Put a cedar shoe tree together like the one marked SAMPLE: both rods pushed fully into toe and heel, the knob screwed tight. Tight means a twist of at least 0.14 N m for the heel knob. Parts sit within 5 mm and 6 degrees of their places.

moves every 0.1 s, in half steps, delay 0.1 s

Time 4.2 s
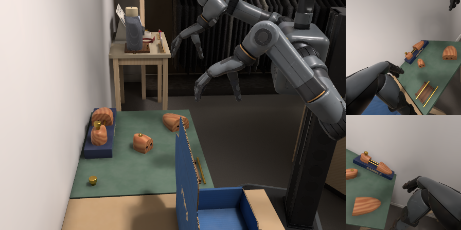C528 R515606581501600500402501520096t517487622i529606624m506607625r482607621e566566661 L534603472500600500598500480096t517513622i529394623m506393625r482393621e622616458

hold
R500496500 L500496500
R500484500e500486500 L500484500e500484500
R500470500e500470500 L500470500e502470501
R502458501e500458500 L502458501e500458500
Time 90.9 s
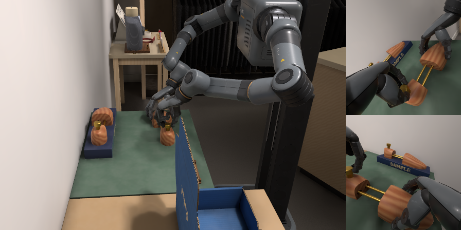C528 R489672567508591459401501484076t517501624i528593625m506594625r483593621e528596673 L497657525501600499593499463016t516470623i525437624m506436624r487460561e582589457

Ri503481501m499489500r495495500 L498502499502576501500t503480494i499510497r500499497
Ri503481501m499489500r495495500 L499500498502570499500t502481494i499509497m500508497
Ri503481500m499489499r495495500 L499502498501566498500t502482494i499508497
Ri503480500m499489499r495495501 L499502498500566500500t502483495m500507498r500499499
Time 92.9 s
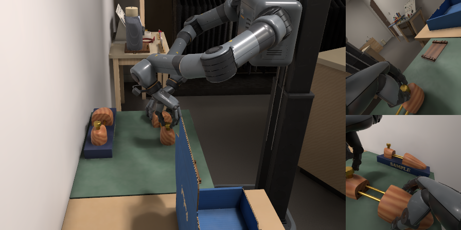C528 R489672567508591459401501484076t517501624i528593625m506594624r483593621e528596673 L496657525500600500402500522017t517470623i525437624m506436624r486457556e533581478

Ri503481501m499489500r495495500 Lt500493498i500504499m500503499
Ri503481501m499489500r495495501 L502502501t500501500i500499500m500499500
Ri503480500m499489499r495495501 L500502500500492500500
Ri503480500m499489499r495495501 L500500500500480500500t500501500i500498500m500498500
Ri503480500m499489499r495496500 L500500500500454500500t500502500i500498500m500498500
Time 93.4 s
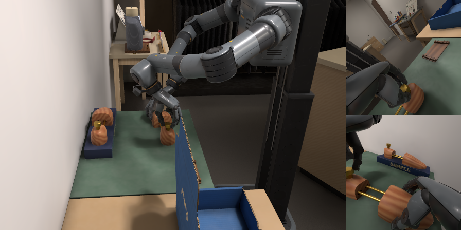C528 R489672567508591459401501484076t517501624i528593625m506594625r483593621e528596673 L496657525500600500402500517020t518472623i525435625m506435624r486457556e533581478

Ri503481500m499489499r495496500 L501500498500422500500t500504500i500497500m500496500
Ri503481500m499489499r495496500 L501500498500406500500t500504500i500496500m500496500r500502504e538494463
Ri503481500m499489499r495495500 L501500498500402500500r500503506
Ri503481500m499489499r495495500 L501500498500400500500r500502507
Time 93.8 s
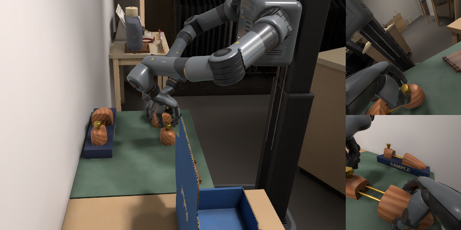C528 R489672567508591459401501484076t517501624i528593625m506594625r483593621e528596673 L496657525500600499408500461028t517476623i526431625m506430624r487458558e538581473

Ri503481501m499489500r495495500 L502500499502400501500t499501500r500501506e562480452
Ri503481501m499489500r495495501 L502500499502400501500r500500504
Ri503481501m499489500r495495501 L501500498500400500500
Ri503480500m499489499r495495501 L500500500500400500500r500500501e568462462
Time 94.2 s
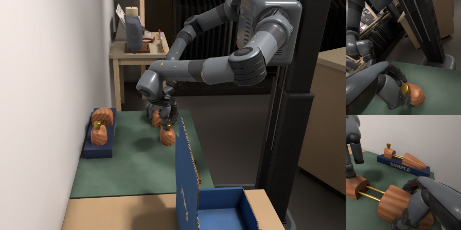C528 R489672567508591459401501484077t517501624i528593625m506594625r483593621e528596673 L496658525501600499460499408030t517477623i526430625m506430624r487460566e550577463

Ri503480500m499489499r495495500 L500500500499400502500r500500501
Ri503480500m499489499r495496500 L502500501501410502500
Ri503481500m499489499r495496500 L502500501501424502500
Ri503481500m499489499r495495500 L502500501499432502500
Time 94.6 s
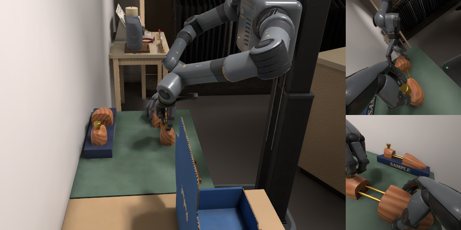C528 R489672567508591459401501484076t517501624i528593625m506594625r483593621e528596673 L496658525501600499529499404030t517477623i526430625m506430624r487460567e563569456

Ri503481500m499489499r495495500 L501500502501434502500e545512490
Ri503481500m499489499r495495500 L503500505501434502500e554546493
Ri503481501m499489500r495495501 L503500503499436502500
Ri503481501m499489500r495495501 L501500502499424502500
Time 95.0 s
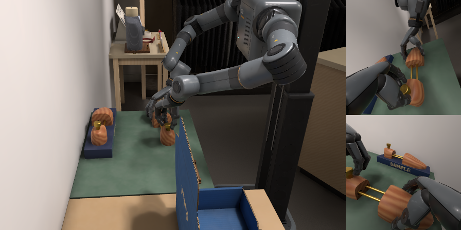C528 R489672567508591459401501484076t517501624i528593625m506594624r483593621e528596673 L497658525502600500571499430030t516477623i526430625m506430624r487460567e573572454

Ri503481501m499489500r495495501 L499500502499410502500
Ri503480500m499489499r495495500 L499498502499402504500
Ri503480500m499488499r495496500 L498498499497400503500
Ri503480500m499488499r495496500 L498498499498400501500
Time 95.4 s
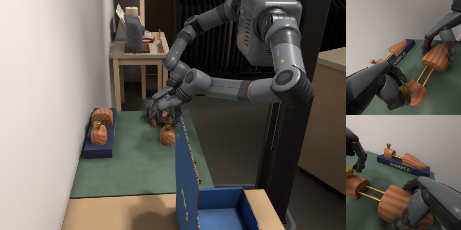C528 R489672567508591459401501484076t517501624i528593625m506594625r483593621e528596673 L497657525501600501599499489030t516477623i526430625m506430624r487460567e582590457

Ri503481500m499489499r495495500 L498500501498400501500
Ri503481500m499489499r495495500 L501500502498430501500
Ri503481500m499489499r495495500 L501498502498470501500
Ri503481500m499489499r495495501
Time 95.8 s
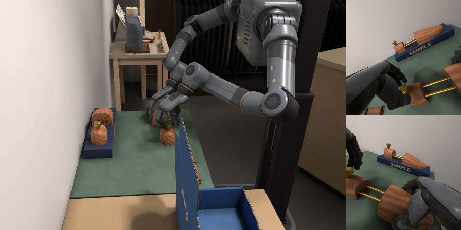C528 R489672567508591458401501484076t517501624i528593625m506594625r483593621e528596673 L496657525500600501589500546030t516477623i526430625m506430624r487460567e581611469

Ri503481501m499489500r495495501 L501500498498500499500
Ri503481501m499489500r495495501 Lt500499500i500501500m500501500
Ri503480501m499489500r495495500 Lt500494500i499507500m500507500
Ri503480500m499489499r495496500 Lt500491500i499509500m500508500
